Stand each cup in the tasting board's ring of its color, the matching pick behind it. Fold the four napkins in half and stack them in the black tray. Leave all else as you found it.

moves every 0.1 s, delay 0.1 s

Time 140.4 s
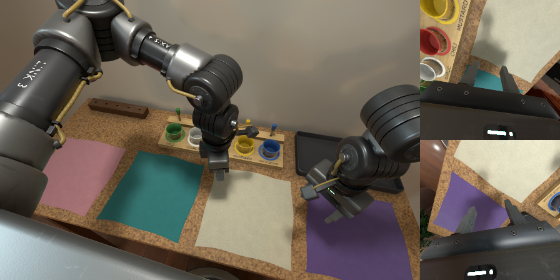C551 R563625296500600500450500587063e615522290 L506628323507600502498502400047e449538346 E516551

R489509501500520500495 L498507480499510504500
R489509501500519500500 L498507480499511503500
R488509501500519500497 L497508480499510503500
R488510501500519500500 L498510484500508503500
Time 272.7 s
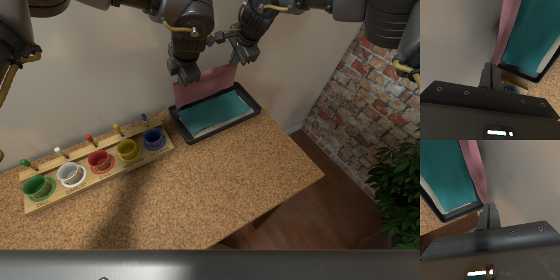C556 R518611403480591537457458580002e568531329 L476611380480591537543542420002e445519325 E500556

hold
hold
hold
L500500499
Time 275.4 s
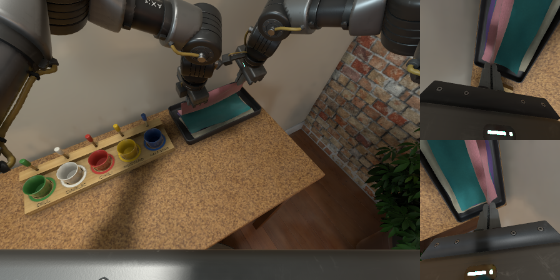C556 R524622392482593533456463582002e577534328 L482622369482593532544537418002e447526327 E500556

R505510491497500498500 L505510491497500498500
R505510490497500498500 L504510491497500498500
R505510490497499498500 L505510491497500499500
R505510491497500499500 L505510491497500499500e502505501
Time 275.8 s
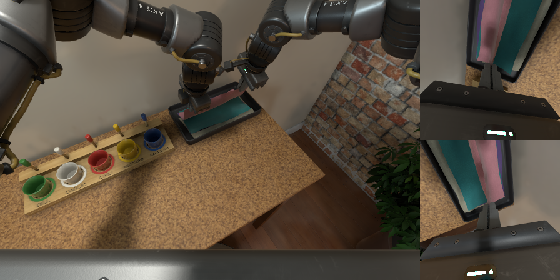C556 R527627388485595529455468583002e578536328 L484627365485595529545533417002e446528328 E500556

R505511492497500499500 L505510491497500499500e503505501
R505511492498500498500 L504511491497500498500e501505501
R504511492498500498500 L504512492497500498500
R503511493497500498500 L503512493497500498500
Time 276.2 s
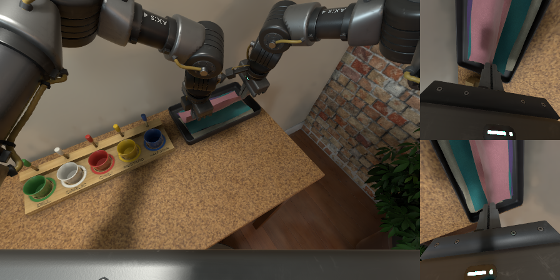C556 R528631384486596525454472584002e578538329 L486631361486596525546529416002e447531328 E500556

R504512493496500498500 L503512493497500498500
R504512493497500498500 L504511493497500498500
R504512493497500499500 L504511493497500499500
R503510494498500499500 L504510494498500499500
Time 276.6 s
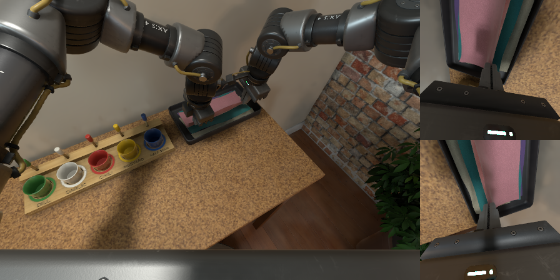C556 R530636382489597521454477585002e578540329 L487636358489597521546524415002e447534329 E500556

R502506496498500499500 L502507496498500499500
R501503497 L501504497
hold
R500501499
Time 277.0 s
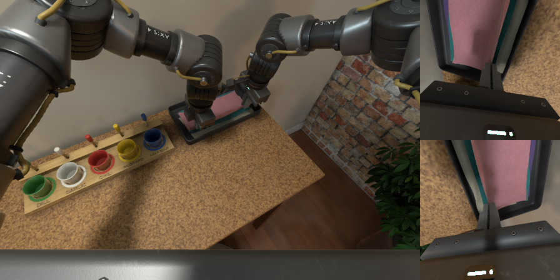C556 R531639380490598518453479586002e577542329 L488639357490598518547521414002e447537329 E500556

hold
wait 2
R499499500500500500520 L500500500500500500520
hold
R500500500
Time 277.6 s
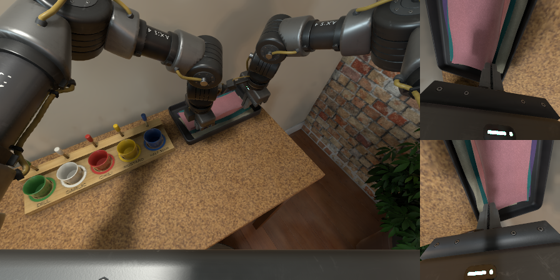C556 R531639380490598518453479586002e578542329 L489639357490598518547521414002e447537329 E500556

hold
hold
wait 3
R500497500 L500497500
R500494500e500491499 L500494500
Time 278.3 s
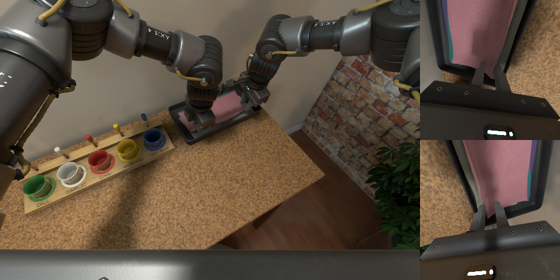C556 R531639380490598518453479586022e578542329 L489639357490598518547521414022e447537329 E500556

R500488500e500489499 L500488500
R500484499e500489499 L499484499
R500482500e502488498 L499482499
R501481499500500500516 L500481499500500500516
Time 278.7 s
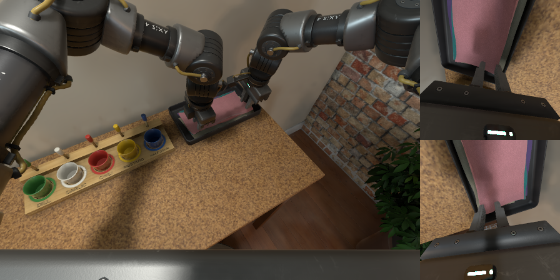C556 R531635380490598518453479586022e578539329 L489635356490598518546521414022e446534329 E500556

R503477499 L500478497
R505475498499500499537 L499475495499500499536
R507472498498500499500 L498473493498500499500
R507473496497500499516 L498472492498500499514
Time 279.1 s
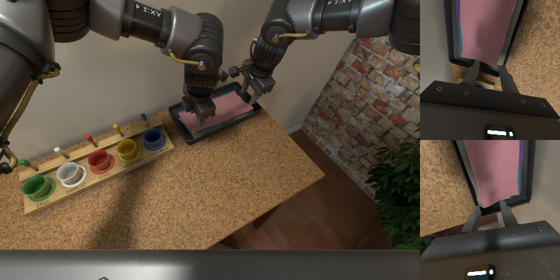C556 R532626379490598518453480586050e579533327 L488626355490598518547520414052e444528328 E500556

R506479497498500499500 L499479493
R504486498 L500486495499500499500e497489497
Le499493498
R501498500 L499498500
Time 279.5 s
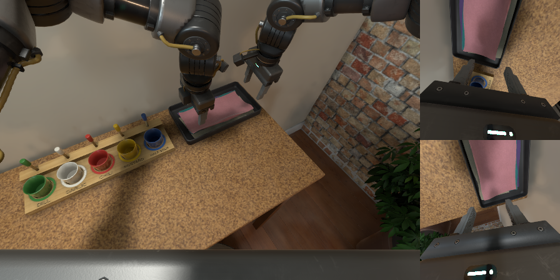C556 R535618378491598515453482587066e581527326 L488618353492598516547518413066e441521327 E500556

hold
hold
hold
R501499496500501500500 L499499497
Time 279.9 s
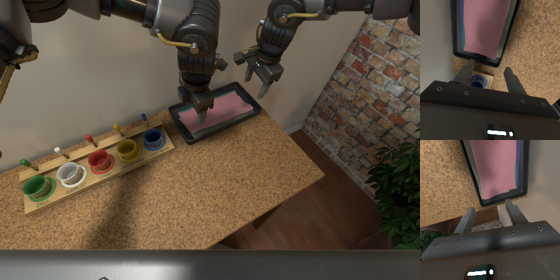C556 R535617378492598515453483587066e581527326 L488617353492598516547518413066e441520326 E500556

R502498492499502499507 L497498492499502500508
R504496481498504499500 L491496483498504499500
R506494470497507499515 L486495474497507499515
R508493461497509498500e518488492 L483493469497508499500
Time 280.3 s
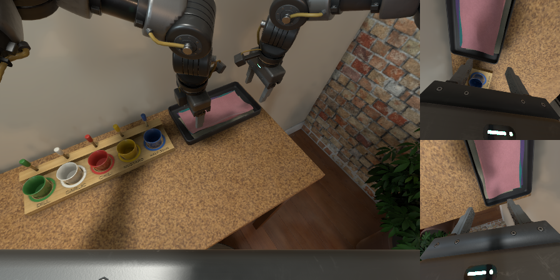C556 R536616373493599514456485589080e582525325 L485616348493599514544516411079e438519326 E500556

R508493457496509498507e517488492 L483493467496509499507
R509493456496509498500e517490492 L482493467496509498500
R509493456496509499507e517492492 L482493468495510498507
R509494456496509499500e515493492 L482493470495509499500
